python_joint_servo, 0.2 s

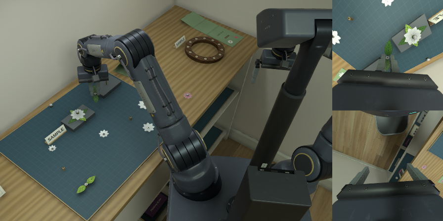R joints -27 13 7 99 -18 80 39, 367 -89 1110, 0 0 -100, 0 100 0, 110. L joints 29 27 -19 80 -6 60 -26, 393 559 943, 0 0 -100, -29 96 0, 12. Torso joints 514. Base. Camera -599 264 1930, 69 1 -73, 8 -99 6
right.servo_j([-0.474, 0.221, 0.118, 1.732, -0.319, 1.401, 0.679])
right.gripper.move(0.110)
left.servo_j([0.504, 0.471, -0.339, 1.396, -0.110, 1.050, -0.450])
left.gripper.move(0.012)
torso.move(0.514)
base.move(0.000, 0.000, 0.000)

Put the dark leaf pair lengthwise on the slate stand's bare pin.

left.servo_j([0.513, 0.530, -0.262, 1.307, -0.146, 1.086, -0.690])
left.gripper.move(0.010)
